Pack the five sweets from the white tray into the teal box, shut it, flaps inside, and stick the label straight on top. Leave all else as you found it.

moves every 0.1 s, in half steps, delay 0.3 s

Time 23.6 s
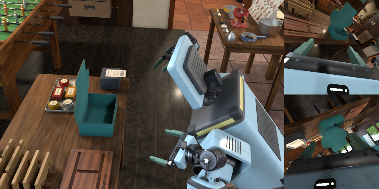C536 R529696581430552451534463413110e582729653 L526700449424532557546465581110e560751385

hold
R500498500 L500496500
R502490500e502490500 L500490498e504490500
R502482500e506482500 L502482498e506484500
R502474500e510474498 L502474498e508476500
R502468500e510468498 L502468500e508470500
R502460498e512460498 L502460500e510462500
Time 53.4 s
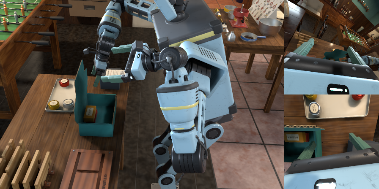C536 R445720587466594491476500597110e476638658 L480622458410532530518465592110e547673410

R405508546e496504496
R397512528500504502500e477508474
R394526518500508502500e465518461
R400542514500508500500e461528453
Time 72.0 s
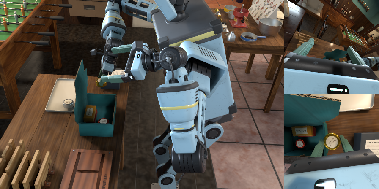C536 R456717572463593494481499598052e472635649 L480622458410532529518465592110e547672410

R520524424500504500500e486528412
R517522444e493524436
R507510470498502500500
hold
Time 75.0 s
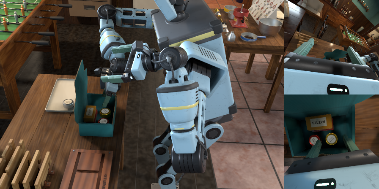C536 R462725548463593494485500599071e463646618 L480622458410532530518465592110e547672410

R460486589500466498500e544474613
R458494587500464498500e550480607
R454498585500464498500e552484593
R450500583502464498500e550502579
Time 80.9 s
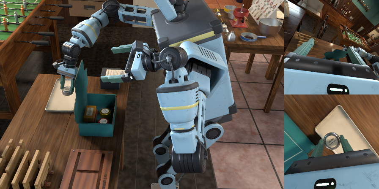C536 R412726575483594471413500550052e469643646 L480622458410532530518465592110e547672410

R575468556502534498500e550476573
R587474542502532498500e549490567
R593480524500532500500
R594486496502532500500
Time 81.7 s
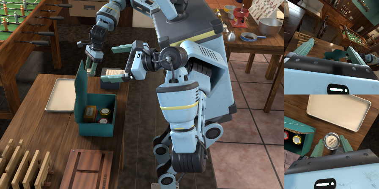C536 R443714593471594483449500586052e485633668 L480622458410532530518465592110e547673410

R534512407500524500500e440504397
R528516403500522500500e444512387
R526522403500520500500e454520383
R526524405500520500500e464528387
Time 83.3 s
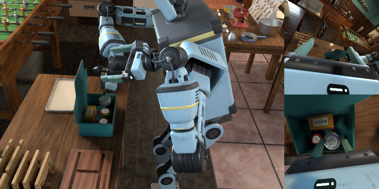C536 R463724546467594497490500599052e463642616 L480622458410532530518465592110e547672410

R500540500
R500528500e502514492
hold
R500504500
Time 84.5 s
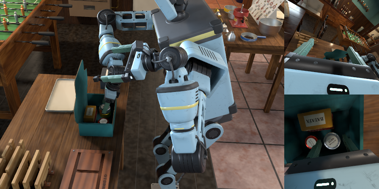C536 R463736546467594497490500600069e463650615 L480622458410532530518465592110e547673410

R504476500
R506450500
R510428500
R512420502e502444508
R510430500
R506452500
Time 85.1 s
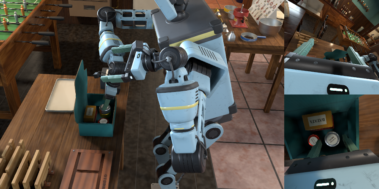C536 R463729546467594497490500600069e463647616 L480622458410532530518465592110e547673410

R504476500
hold
hold
hold
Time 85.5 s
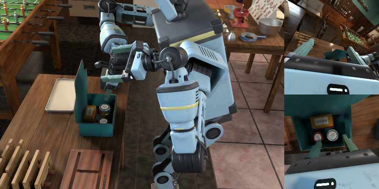C536 R466716546467594497490500600069e464637617 L480622458410532530518465592110e547673410

B496502498
B487508494
B474517488
B463524483
B455529480
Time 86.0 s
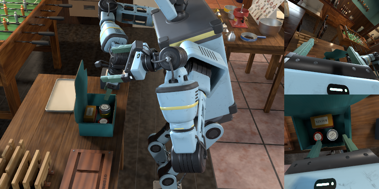C536 R466716546467594497491500600069e464637617 L480622458410532530518465592110e547673410

B454530480
B458527481
B467522484
B479514490
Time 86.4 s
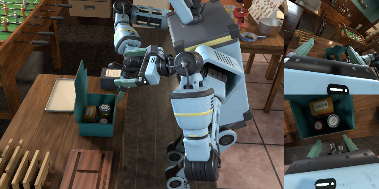C536 R484716541467594499496500600069e483637614 L493622453412532534523465591110e556672403

hold
hold
hold
hold
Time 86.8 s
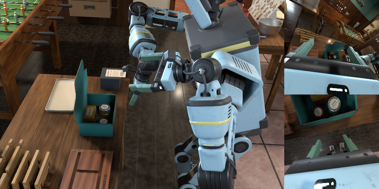C536 R497715537467594500500500600069e501637609 L504622447413531538527465590110e564673395

hold
hold
hold
hold
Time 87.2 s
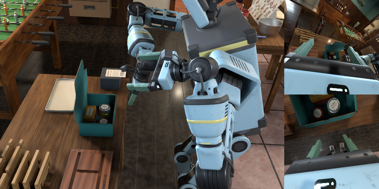C536 R496716538467594500500500600069e501637609 L502622449413532538527465590110e564673395

hold
hold
R486486504498492492461 L480520506512500488460
R468472509498484484500 L456542515523502474460
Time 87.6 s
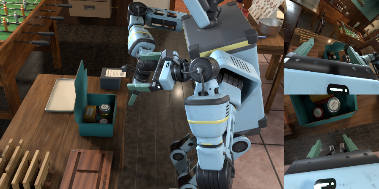C536 R496716538467594500500500600069e501637609 L502622449413532538527465590110e564673395

R454460513494478478500 L440556523533502463460
R448456515490472476500 L435564527537500457500
R442454521488468478500 L435570531539498455500
R443456527486464482500 L439570531539494455460e488490500
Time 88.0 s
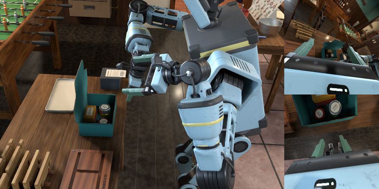C536 R492712539474597497492501600041e502636613 L496628451418538543522452585110e564673395

R443458531484462488500 L443568531537490455460e478492502
R441462533482460492500 L447568531535490453460e470496507
R441466539480458496500 L451570531533488451467e460504513
R441466541480456502500 L451566531529486449500e444516523
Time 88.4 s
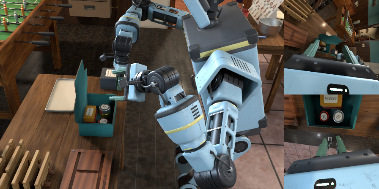C536 R479702544491598483469513594030e505635626 L483643457432550554499426567070e563670394

R445470545480456506500 L449566531525484447500
R445470547480458510500 L447562533521484448500
R447474551482458514500 L447562537517484448500
R447478551484458516500 L445560539513482446500
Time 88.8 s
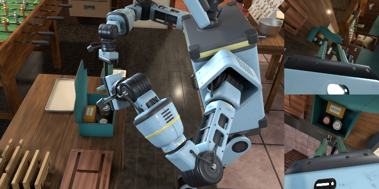C536 R467694553499595468442526577030e509639635 L472658464447560560464420547030e555671397

R447482551484460518500e508510514 L445560539511482444500
R447488551484460522500 L443560539511480446500
R447494551487458526500 L443562541509478446500
R449502549489458526500 L443562541509476446500
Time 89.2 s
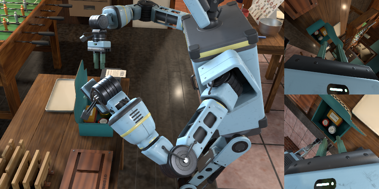C536 R455689564502590457419526552030e511643640 L460672473466570562429438532030e538675407

R449512545491460526500 L443562543509476448500
R455526539491460524500 L445560541507476450500
R467532531494466520500 L453550535503478458500
R478532520496474516500 L465538527501482468500
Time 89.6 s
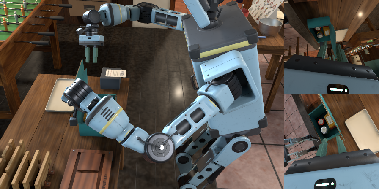C536 R444688576500586449403513522030e512646641 L448685482486576563405471514030e523676421

R490520510498486510500 L480520514502490484500
hold
R500500500 L500500498500498500500
hold
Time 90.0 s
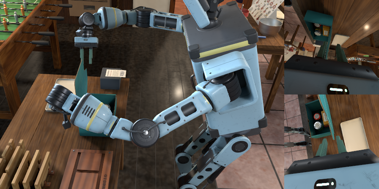C536 R437695582501584445400500499030e510652637 L439696489500577564400500499030e512674437

hold
hold
hold
R500516490 L504514510
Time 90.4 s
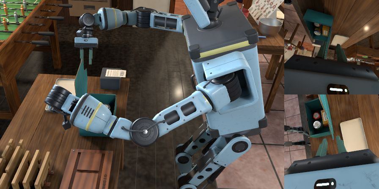C536 R437695582500584445400500499030e510652638 L439696489499577564400500498030e512674437

R498532482e494510488 L508530520
R498540478e494512486 L507536526
R498534478 L503532524
R500532480 L503530524
R502528484 L502526520
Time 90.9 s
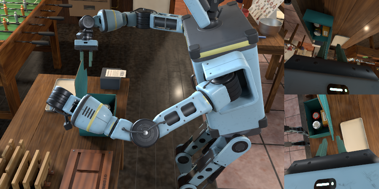C536 R437698580501584446400500499030e510653636 L440699491499577564400500498030e512676437

R500514490 L498512512
R500504496 L498504504
hold
hold
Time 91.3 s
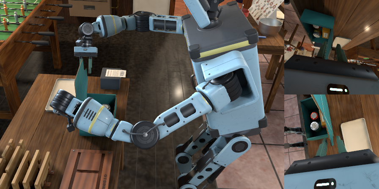C536 R437706576500584445400500499030e509657634 L440706496499577564400500499030e513680440

R500500500500500500470 L500500500500500500470
hold
hold
hold
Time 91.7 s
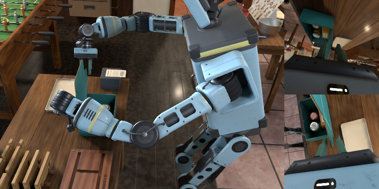C536 R437706575500584446400500499020e509657634 L440706497499577564400500499026e513680440

hold
hold
R506500500500518500500 L508500500500484500500
R514500500500536500506 L514500502500466500506
R522502498500544500500 L520500504500456502500
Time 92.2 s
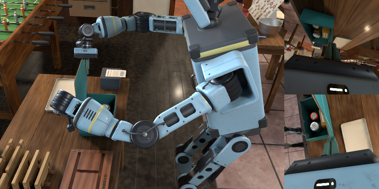C536 R437706575501584446400500499002e509657634 L440706497499577564400500499002e513679440

R522502496500546498500e527486549 L520500506500454500500
R520502494500546498500 L518500506500454498500
R520504494502546496500 L516502508500452498500
R520504492502546496500 L516502512500452500500
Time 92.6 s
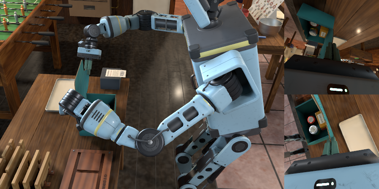C536 R439706575488584447402499520002e513657642 L443706497486577563402500478002e519685434

R518504490500546498500 L516502514500454500506
R518504490500546498500 L514504516500454498500
R516504488500544498500 L512504516500452498500
R514504486502546498500 L512504518500452498500
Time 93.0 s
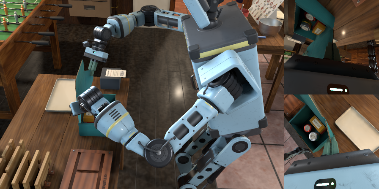C536 R443705574470584454415499553003e518653649 L447705498465577554416500446003e526690428

R512504484502546496500 L510506518500452498500
R510504482500546498500e482494476 L506506520500452498500
R510504482500546498500 L506508520500452500500
R510506480500546502500 L506508520500454502500
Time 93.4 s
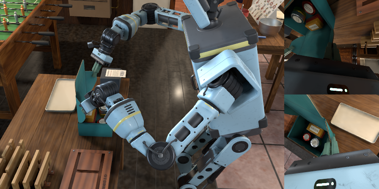C536 R447705571455583468442499581003e517650649 L451705502447576537443500418004e528695431

R510506480500544504500 L506510520500454504500
R512508480498542508500 L510514520500454508500
R514510482496542512500 L512516520500454512500
R518514482496540518500 L512520518502456516500
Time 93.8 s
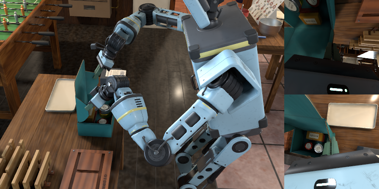C536 R449705567446583483469499595003e514650645 L453705506437575520470500405004e526698438

R518516482494538522500e483526460 L514522516502460522500
R522522488495528528500 L522528510501470530500
R528530493495518536500 L526534505501480536500
R530536497497508542500 L528540501501490542500
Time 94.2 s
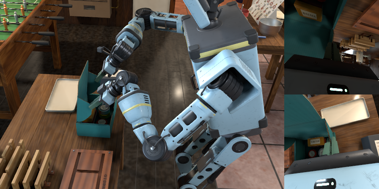C536 R452707564435576500501500600003e510655637 L456707510427568499503502400004e527704449

R528540499497504544500e508556488 L524540499499494544500e551526473
R524542501497502546506e510556484 L522542498497498546500e547520473
R520544504499500544500e512558482 L518542498497500544500e544518479
R518544504501498540500e512556480 L516540498497500542500e536516487
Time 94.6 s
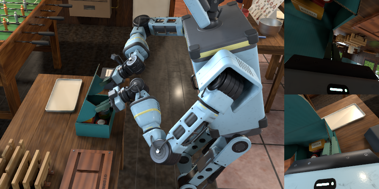C536 R458712562418556508514506599003e509664632 L462712512412546488517507402004e536712450

R514538504501498534506e510548480 L512532498497500536500
R508526502500500520500e508530488 L506518498496500520500
L502506498498500506500
L500498498
